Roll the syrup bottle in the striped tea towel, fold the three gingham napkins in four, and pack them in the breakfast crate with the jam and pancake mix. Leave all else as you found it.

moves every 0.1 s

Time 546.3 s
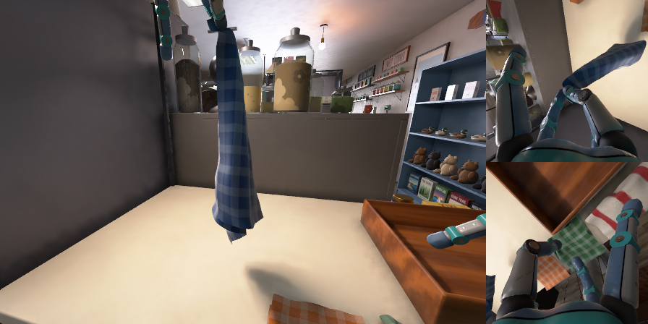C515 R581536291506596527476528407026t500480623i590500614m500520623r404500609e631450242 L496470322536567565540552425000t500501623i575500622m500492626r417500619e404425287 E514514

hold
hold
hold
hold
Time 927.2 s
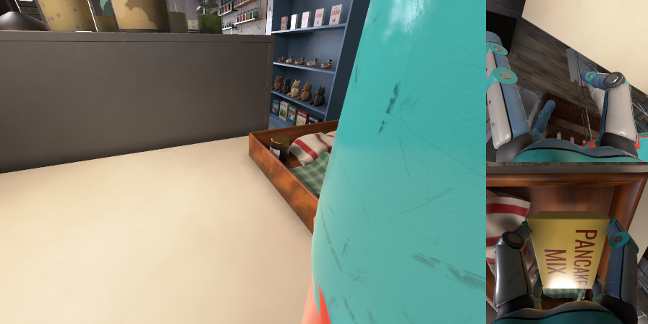C532 R597547355500600500459500409110t500441624i564500624m500564624r441500624e592426328 L419517218500600500491500600058t500535623i597500608m500464623r404500608e408432153 E441531

R500504499i478492503m495479503r535492498
R500504499t499520501i478492503m495479503r535492498
R501504500i478492503m495479503r535492498
R501504500i478492503m495479503r535492498
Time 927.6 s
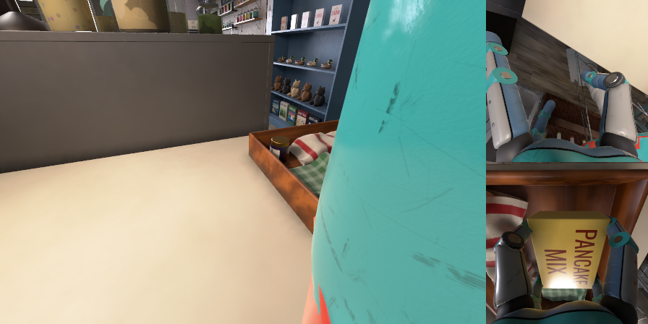C532 R597550355500600500459500409110t500441624i564500624m500564624r441500624e592428330 L419517218500600500491500600058t500535623i596500608m500464623r404500608e408432153 E441531

R500504500i478491503m495479503r535492498
R500504500i478491503m495480503r535492498
R500504499i478491503m495480503r535492498
R500504499i478491503m495480503r535492498
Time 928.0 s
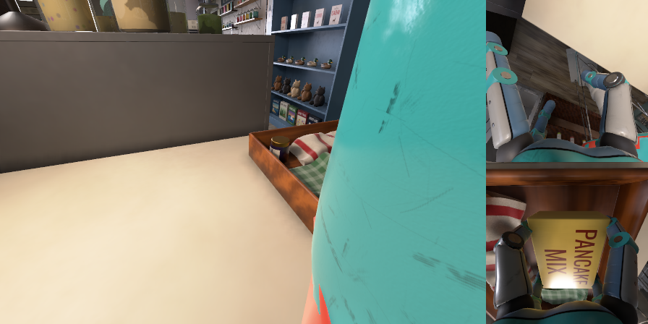C532 R597552355500600500459500409110t500441624i564500624m500564624r441500624e593430331 L419517218500600500491500600058t500535623i597500608m500464623r404500608e408432153 E441531

R500504499i478491503m495480503r535492498
R500504500i478491503m495480503r535492498
R501504500i478491503m495480503r535492498
R501504500i478491503m495480503r535492498
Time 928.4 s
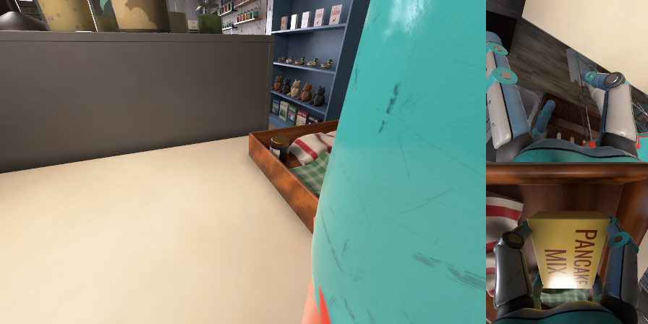C532 R597555355500600500459500409110t500441624i564500624m500564624r441500624e593432333 L419517218500600500491500600058t500535623i597500608m500464623r404500608e408432153 E441531

R500504499i478491503m495480503r535492498
R500504499i478491503m495480503r535491498
R501504499t499520501i478491503m495480503r535491498
R501504500i479491503m495480503r535491498
